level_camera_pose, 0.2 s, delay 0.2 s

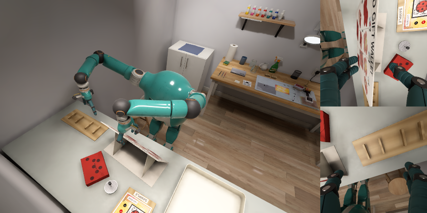R -435 773 779, 2 100 -5, -67 5 74, 126, tips 0 -75 145, 12 74 147, -12 74 147. L -118 674 476, 4 100 9, -57 10 -82, 66, tips 0 42 146, 12 -42 147, -12 -41 147. Base. Camera 981, 5 68 73, 100 -7 0
R391693445502600495433505574126t500500500i500500500m500500500 L471669369504600509443510418066t500500500i500500500m500500500 B500500500

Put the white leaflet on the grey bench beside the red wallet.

Ri500499500 L490661368498600497443496418126t500529501i500471501m500467500
